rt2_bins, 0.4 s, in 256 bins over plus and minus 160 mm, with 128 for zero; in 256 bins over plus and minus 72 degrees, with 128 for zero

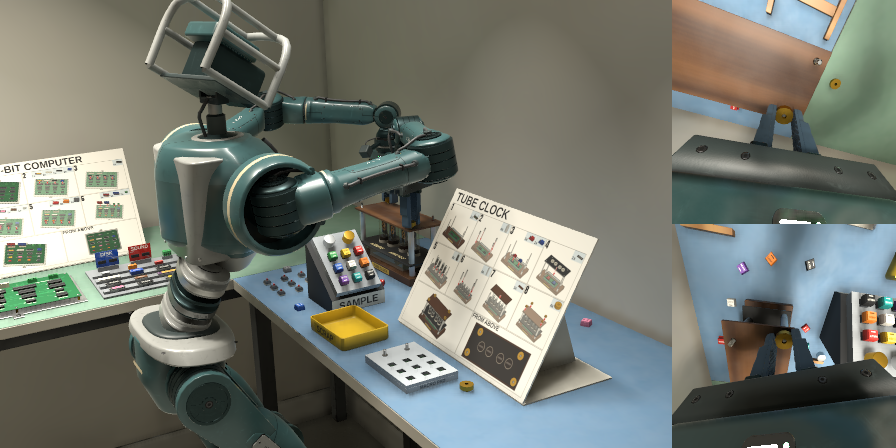R 477 14 955, 0 -1 -100, -94 -34 0, 22. L 548 223 955, -1 0 -100, -8 100 1, 22. Base. Camera -531 -1579 1512, 44 85 -28, 88 -47 -5

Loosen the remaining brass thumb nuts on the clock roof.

0 128 128 128 128 128 213 222 128 128 129 128 128 213 222 128 128 128
